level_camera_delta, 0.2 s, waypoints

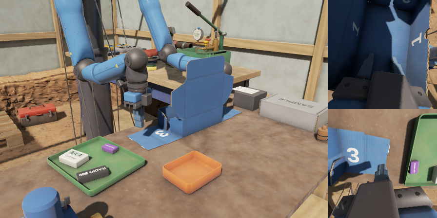R -87 366 808, 1 100 0, -53 0 -85, 0. L 160 419 1011, -46 80 -38, -64 0 77, 46. Base. Camera 440, 0 36 93, 100 0 0

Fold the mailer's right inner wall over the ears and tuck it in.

R484532484500530501500 L499508499499500502499
